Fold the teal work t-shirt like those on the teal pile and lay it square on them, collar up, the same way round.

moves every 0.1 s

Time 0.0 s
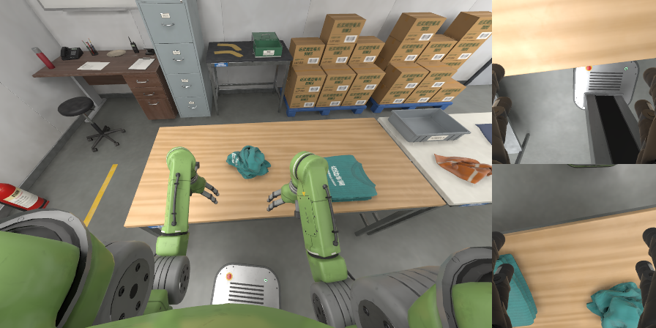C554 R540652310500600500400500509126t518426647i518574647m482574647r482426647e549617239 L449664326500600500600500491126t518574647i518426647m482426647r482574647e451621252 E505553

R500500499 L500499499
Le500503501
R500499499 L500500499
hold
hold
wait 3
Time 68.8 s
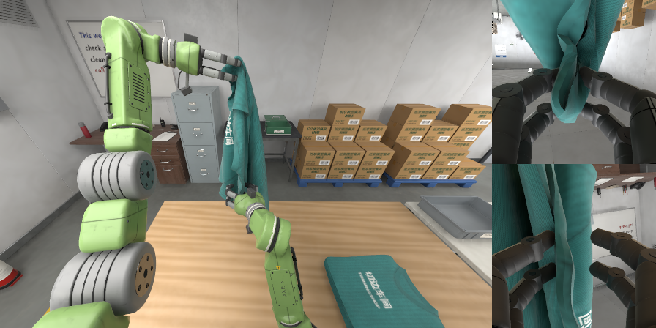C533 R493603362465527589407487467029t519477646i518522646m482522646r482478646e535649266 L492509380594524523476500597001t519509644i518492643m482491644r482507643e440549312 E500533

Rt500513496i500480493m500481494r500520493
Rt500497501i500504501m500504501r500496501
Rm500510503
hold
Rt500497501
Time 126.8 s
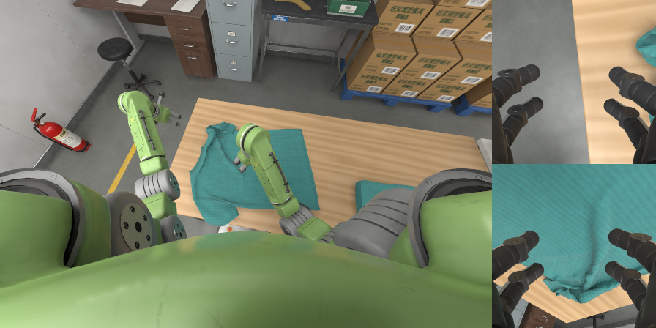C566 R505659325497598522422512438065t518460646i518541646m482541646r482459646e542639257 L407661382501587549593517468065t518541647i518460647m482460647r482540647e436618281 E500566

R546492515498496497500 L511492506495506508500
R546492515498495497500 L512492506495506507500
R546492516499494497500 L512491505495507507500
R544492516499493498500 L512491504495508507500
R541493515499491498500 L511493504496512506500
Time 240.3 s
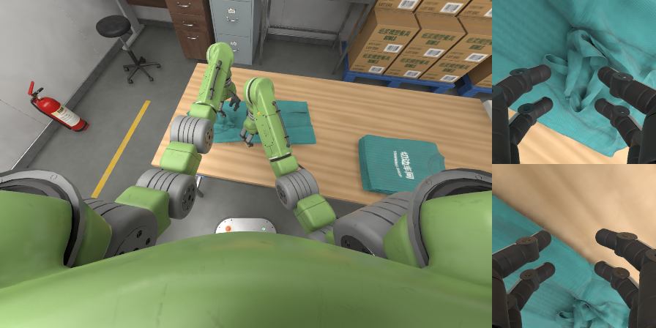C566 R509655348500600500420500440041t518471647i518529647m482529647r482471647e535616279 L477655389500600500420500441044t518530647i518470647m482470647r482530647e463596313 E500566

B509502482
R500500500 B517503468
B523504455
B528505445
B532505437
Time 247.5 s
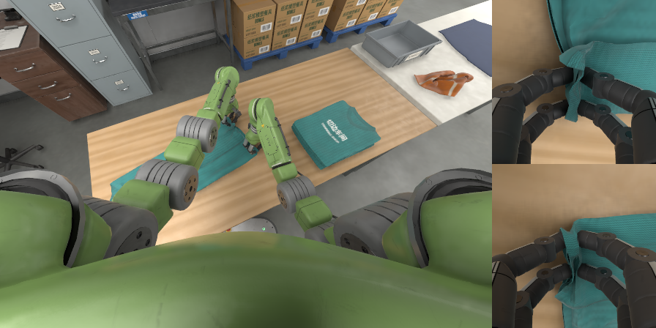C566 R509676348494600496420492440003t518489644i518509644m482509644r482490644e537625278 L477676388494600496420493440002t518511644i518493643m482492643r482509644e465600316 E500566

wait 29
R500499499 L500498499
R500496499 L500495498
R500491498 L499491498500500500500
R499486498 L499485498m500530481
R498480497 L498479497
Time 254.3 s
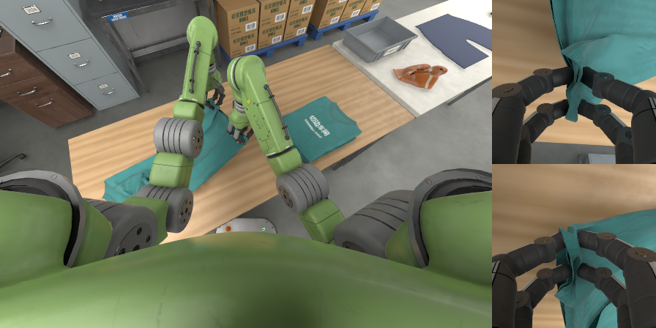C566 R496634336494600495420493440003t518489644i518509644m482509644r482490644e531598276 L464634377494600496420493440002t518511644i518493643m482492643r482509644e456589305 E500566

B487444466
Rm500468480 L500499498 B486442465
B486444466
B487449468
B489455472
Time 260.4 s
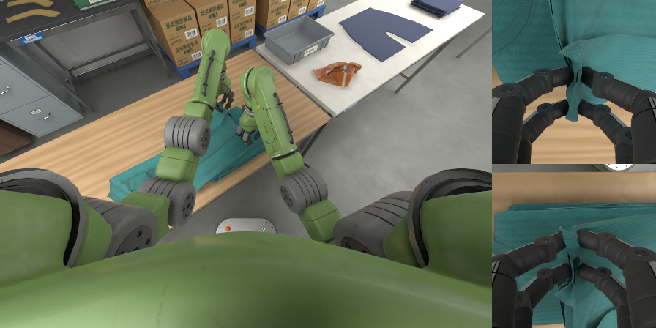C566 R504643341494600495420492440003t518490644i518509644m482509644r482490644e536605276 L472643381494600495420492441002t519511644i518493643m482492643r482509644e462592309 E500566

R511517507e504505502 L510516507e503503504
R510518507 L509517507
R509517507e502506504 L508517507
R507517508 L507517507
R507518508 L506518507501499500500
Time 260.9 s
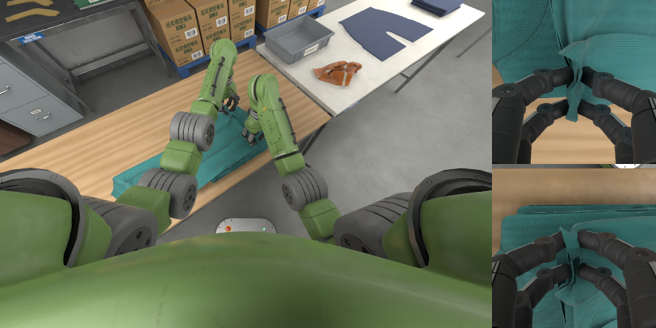C566 R508653345494600495420492440003t518490644i518509644m482509644r482490644e537608277 L476653386494600495420492441002t519511644i518493643m482492643r482509644e464593313 E500566

R506518507 L505518506
R505519506 L504518506
R503516506 L503515505
R502511505 L502511504
R501508502 L501507502
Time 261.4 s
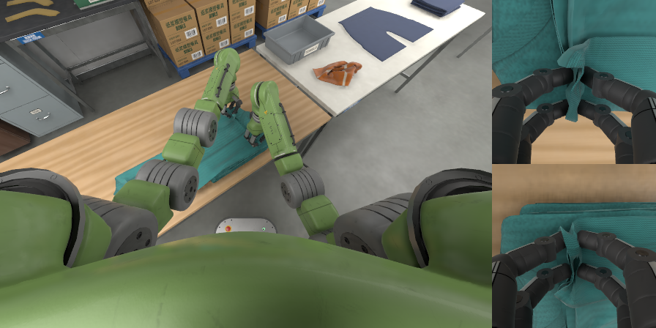C566 R510661349494600495420492440003t518490644i518509644m482509644r482490644e538612280 L478661389494600495420492440002t519511644i518493643m482492643r482509644e466594316 E500566

R501505501i500469481 L500505500
L500504500
hold
hold
hold
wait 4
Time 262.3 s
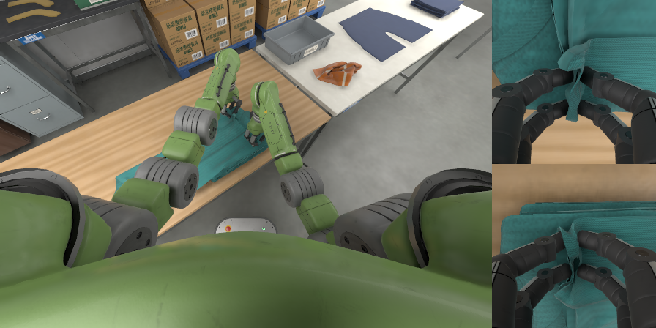C566 R510661350493600496420492440003t518490644i518509644m482509644r482490644e538613281 L478661391494600496420492440002t519511644i518493643m482492643r482509644e466593319 E500566

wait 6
R501503500 L500502499
R501502500 L501501499
R501500499 L501500499
R502497499 L502497499
R504494499 L503494499
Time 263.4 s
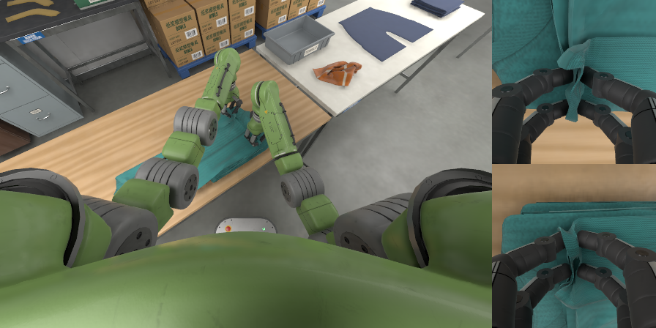C566 R511661350494600496420492440003t518490644i518509644m482509644r482490644e538612280 L479661390494600495420492440002t519511644i518493643m482492643r482509644e466593317 E500566

R505493500 L505493499
R506495501 L506494501
R507498503 L507497503
R507501504 L506500503
R506502503 L505501502
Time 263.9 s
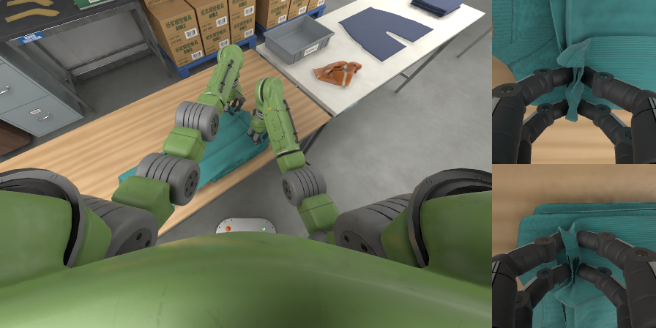C566 R514659351494600496420492440003t518490644i518509644m482509644r482490644e538611281 L482659391494600495420492440002t519511644i518493643m482492643r482509644e468590319 E500566

R503501501 L504501501
R502500500
R501500499
L500499498
hold
hold
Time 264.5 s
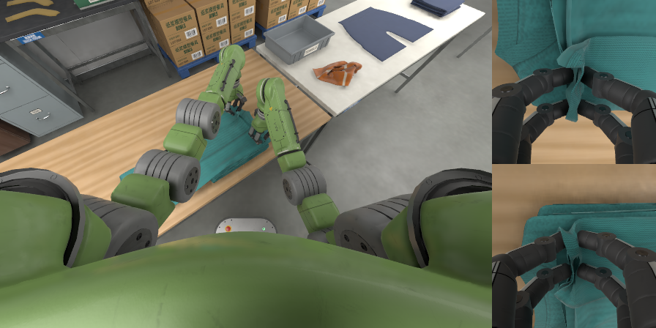C566 R515660352494600496420492440003t518490644i518509644m482509644r482490644e539611281 L483660392494600496420492440002t519511644i518493643m482492643r482509644e468589320 E500566

L500500499
R501499500t500521489i500471482m500470482r500530482 L501499499t500479489i500527484m500529483r500470482
R502499501500500499500t500518491i500474485m500474485r500527485 L501499499t500481491i500524487m500526486r500473485
R502499501501499499500t500517492i500475487m500475487r500526486 L502499499501500499500t500483492i500522488m500524487r500475487
R502499500t501512495i500482492m500482492r500519491 L502499500t500488494i500516492m500517491r500481491
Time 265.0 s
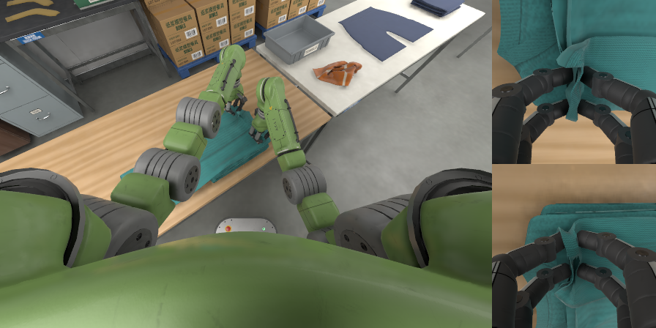C566 R515660352495600496420493440003t518489644i518509644m482509644r482490644e539611281 L483660392494600496420493440002t519511645i518493643m482492644r482509644e468589320 E500566

R503499500t501501499i500497499m500497499r500504498 L502498500t500498499i500502499m500503499r500496498
R503499501500500499500t501492502i500509502m500509502r500492502 L502498500500500499500t500508502i500489503m500490503r500509502
Rt500494502m500508502 L502499500501500499500t500507502
R501500500501500499500t500490502i500513502m500512502r500488502 L501500499t500511501i500485503m500486502r500513502
R502500500t500495500i500508501m500507501r500493501 L501499498t500506500i500492501m500493500r500508501
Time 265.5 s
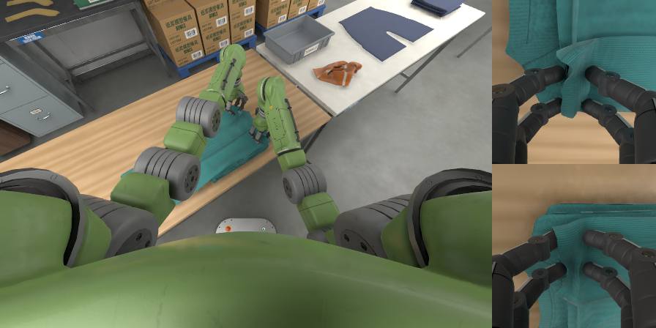C566 R517660353496600497421495439020t518482647i518518646m482518646r482482646e539611282 L484660393495600497420495440021t519519647i518482646m482482647r482518646e469588320 E500566

R502499500i500504500r500496500 L502498499500500499500t500503500i500497500m500497500r500504500
R503498501t500499500i500501500m500502500r500498500 L503498500t500501500i500499500m500499500r500501500
R505498503501500499500t500499500 L505498502501500499500
R508498505502500498500t500498500i500502500m500502500r500498500 L507498503502500498500t500501500i500498500m500498500r500502500
R509497505502500497500 L508496504502500498500
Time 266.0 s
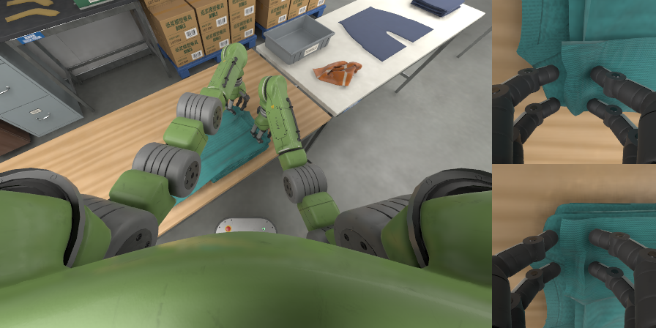C566 R519659355497600498421497439029t518477647i518523647m482523647r482477647e539611282 L487659395497600498420497440030t519523646i518478646m482478646r482522646e470586322 E500566

R509497505 L508497504502500498500t500501500
R507498504501500499500 L506497503
R504499502501500499500 L504498501501500499500
hold
Lt499500500
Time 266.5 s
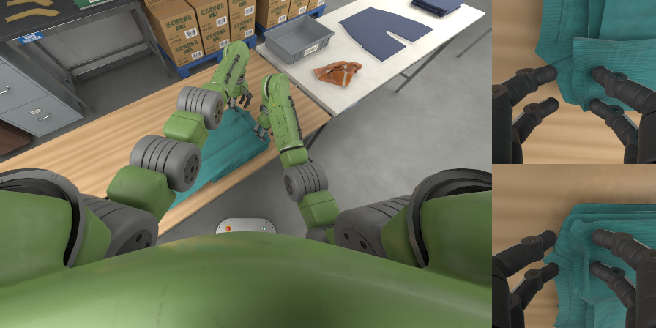C566 R522658357500600500420500439032t518476647i518525647m482524647r482476647e540610283 L490658398500600500420500440032t519524647i518476646m482477646r482524646e471583323 E500566

R500499499
Ri500498500
Lt500499500
Rm500499499
hold
L499499497
Rm500499500
Ri500498499
hold
Lt501500500
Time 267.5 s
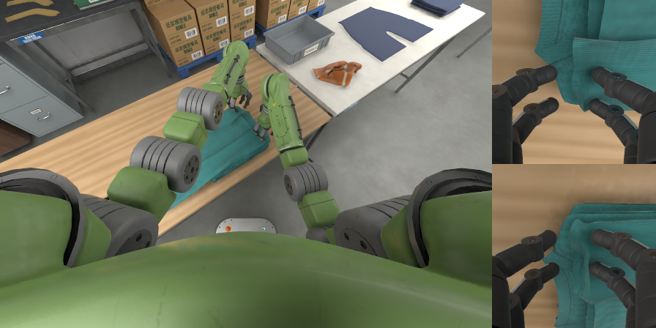C566 R522658357500600500420500439031t518476647i518524646m482524646r482476647e540610283 L490658397500600500420500440032t518524647i518476646m482477646r482524646e471583323 E500566

R500497499e500495501 L499497497e499498500
R500490499e500488501 L499490497e499491500
R500483499e500483501 L500482497e500483501
R500477499i500500501e500480502 L500476497e500480500
R500475498m500501500e500478502 L499474497e499479500
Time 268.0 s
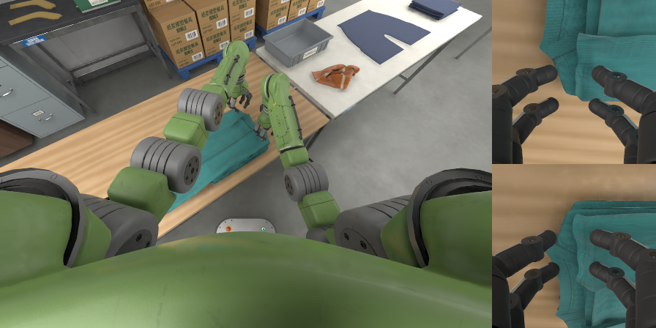C566 R522658357500600500420500439030t518476647i518523646m482523646r482476647e540610283 L490658397500600500420500440032t519524647i518476646m482477646r482524646e471584323 E500566

R500476499i500501500e500477502 L499475497t499500500e499478501
R500481499e500480502 L499480497e500477502
R500488499e500485501 L499488497e500480502
hold
hold
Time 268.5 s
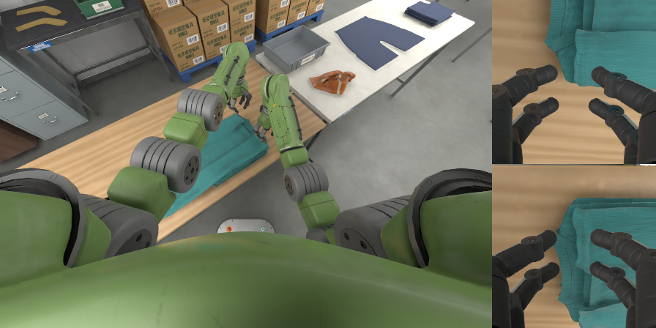C566 R522659357500600500420500439031t518476647i518524646m482524646r482476647e540610283 L490659397500600500420500440032t518524647i518476646m482477646r482524646e471584323 E500566

hold
hold
hold
R497499496 L498499494
R495500492t500499500i500501500m500501500r500499500 L495499491t500501500i500499500m500498500r500501500
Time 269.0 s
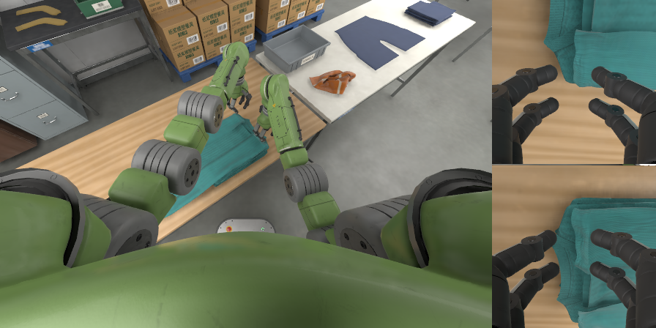C566 R522659356500600500420500439031t518476647i518524646m482524646r482476647e539610282 L489659396500600500420500440032t518524647i518476646m482477646r482524646e470585322 E500566

R491501485 L489500484500499500500
R486501479t500497500i500502500m500502500r500497500 L484501478t500502500i500498500m500497500r500502500
R480502471500499500500t500498500r500498500 L479503470500499500500i500498500r500502500
R476503466t500497500i500503500m500502500r500497500 L476503464t500503500i500497500m500498500r500503500
R476503464500498500500m500502500 L474503462499499500500e484530466
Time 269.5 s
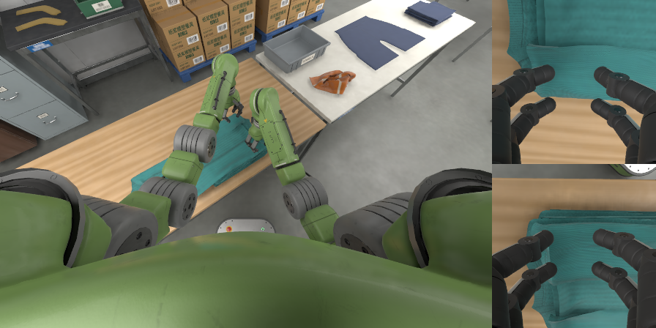C566 R512660342500600500421500439037t518473647i518526646m482526646r482473647e539613273 L479660382500600501421501438038t518527647i518473647m482473647r482527646e464601308 E500566

R476503464t500498500i500503500m500503500r500497500 L473504463499498500500t500503500i500497500m500498500r500503500
R476504464500499500500t500498500 L474505464m500498500
R476504465500499500500t500497500i500503500m500503500r500497500 L474505464499499500500t500502500i500497500m500497500r500503500
R476504465499499500500 L475504464499498500500t500502500
R476504464499499500500t500498500i500503500m500503500r500498500 L474504464t500502500i500497500m500497500r500502500
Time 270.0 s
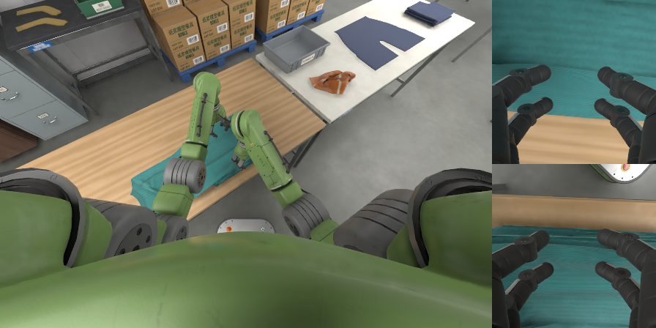C566 R499663324501600501423501437045t518470647i518530646m482530646r482470647e539617261 L465662363500600501423501436044t518530647i518470647m482470647r482530647e456613289 E500566

R476504464t500498500r500498500 L474504464499499500500t500502500r500502500
R477504464500498501500t500498500i500502500m500502500r500498500 L475504465499499500500t500502500i500498500m500497500r500502500
R480503470 L479504470499499500500m500498500r500502500
R485502476499499500500i500501500m500501500 L483503476i500499500
R490501485 L489502484499499501500
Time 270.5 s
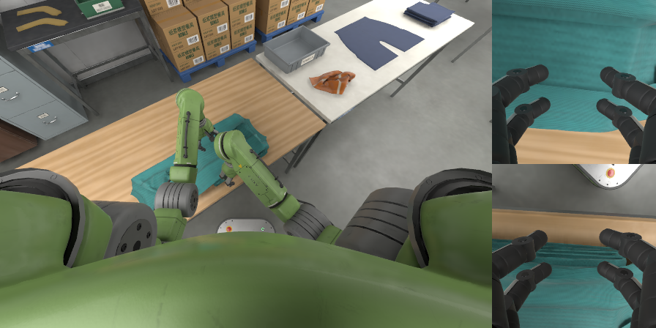C566 R488665308501600501424501435049t518468647i518532646m482532646r482468647e541620255 L454664348501600501424501435049t518532647i518468647m482467647r482532646e451618273 E500566

R494501491 L494502490
hold
L499500498
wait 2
L501499499
hold
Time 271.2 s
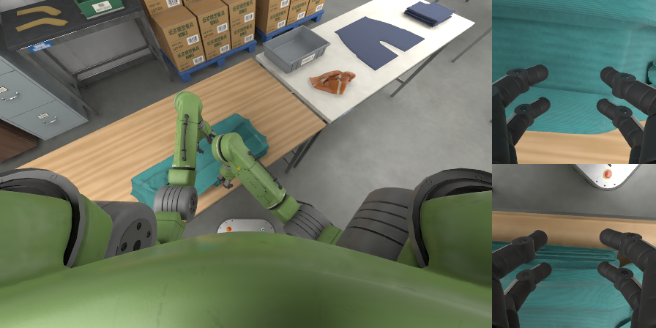C566 R487665306500600500424500435049t518468647i518532646m482532646r482468647e541620254 L452665346500600500424500434049t518532647i518468647m482467647r482533646e451618271 E500566

L501499500
L502500501
hold
hold
hold
B499501500
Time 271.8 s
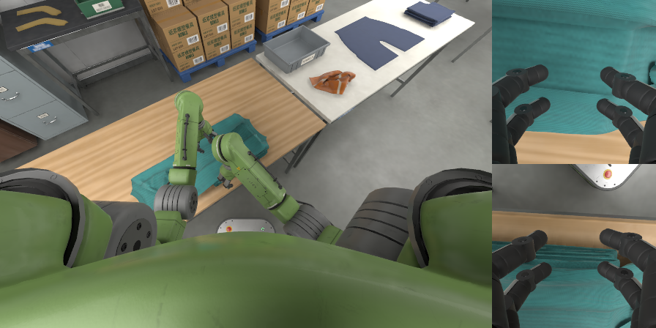C566 R487665306500600500424500435049t518468647i518532646m482532646r482468647e541620254 L453665346500600500424500434049t518532647i518468647m482467647r482533646e451618271 E500566

B497507499
B494515498
L498499498 B490523498
B487531498
B484538497
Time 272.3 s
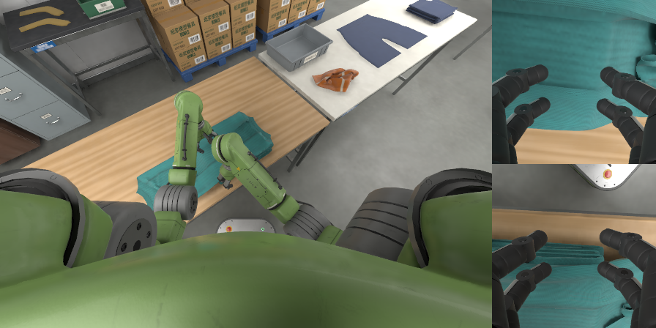C566 R486665306500600500424500435049t518467647i518532646m482532646r482468647e539620253 L452665346499600500425500434049t518532647i518468647m482467647r482533646e449618270 E500566

B481544496
B479550495
B477554495
B476557494
B475560494
